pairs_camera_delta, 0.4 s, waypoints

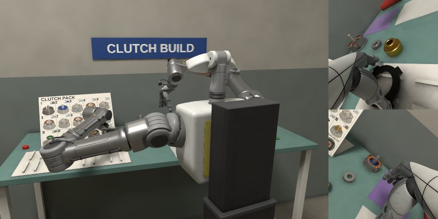R 4 -12 1463, 1 97 25, -37 -23 90, 104, tips 9 -10 133, 25 112 135, 7 113 135, -11 113 131. L -286 201 1394, 1 97 25, -52 22 -82, 104, tips 10 4 133, 28 -141 119, 6 -145 126, -16 -145 116. Base. Camera 564, 0 -97 -25

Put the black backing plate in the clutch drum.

R: position x=+0 y=+0 z=+0 rotation rx=+0.0 ry=+0.0 rz=+0.1 | L: position x=+0 y=+3 z=+1 thumb thumb_x=-1 thumb_y=+0 thumb_z=+1 index index_x=+0 index_y=-3 index_z=-3 middle middle_x=+0 middle_y=+7 middle_z=+3 ring ring_x=+0 ring_y=+1 ring_z=+1
